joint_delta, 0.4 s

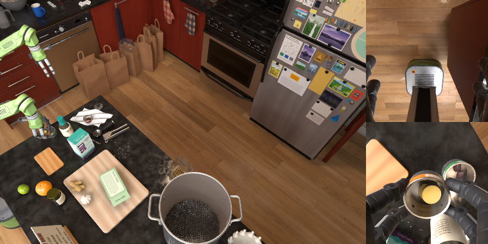R joints 28 -31 86 52 50 -135 -31, 412 -373 102, -1 -1 -100, 59 81 -1, 42, tips 19 -29 146, 18 30 146, -18 26 145, -18 -25 145. L joints -21 47 28 37 122 145 -127, 635 -17 221, 0 0 -100, 0 -100 0, 126, tips 18 74 147, 18 -74 147, -18 -74 147, -18 74 147. Torso joints 846. Base. Camera 396 -1518 1324, 43 43 -79, 73 -68 2

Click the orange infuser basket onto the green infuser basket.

R413526489474487525599485t499527490i501460482m501467486r501532487 L500500506497495506495500 T497 B500500500
